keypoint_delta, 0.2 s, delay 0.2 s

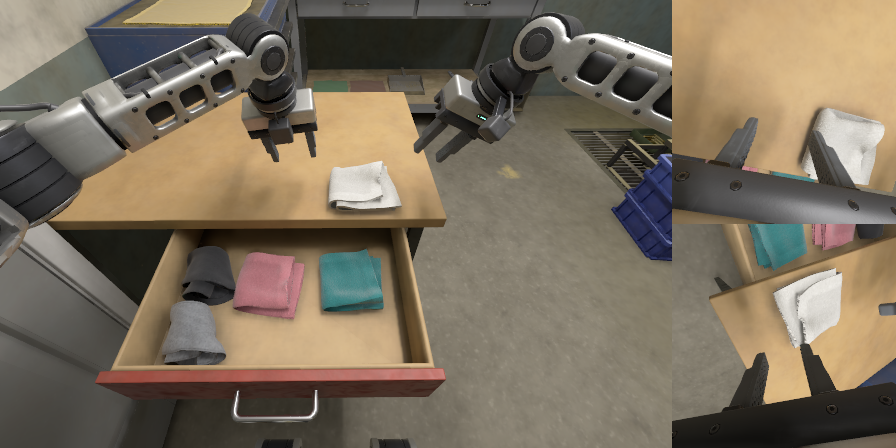R 170 313 449, -42 88 23, -91 -42 -2, 39. L -80 335 475, 9 95 30, 99 -11 6, 61. Base. Head 0 49. Camera 1228, 0 75 66, 100 0 0

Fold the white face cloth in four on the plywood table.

R500500500 L571513488507496502507500508 B500500500 E499501
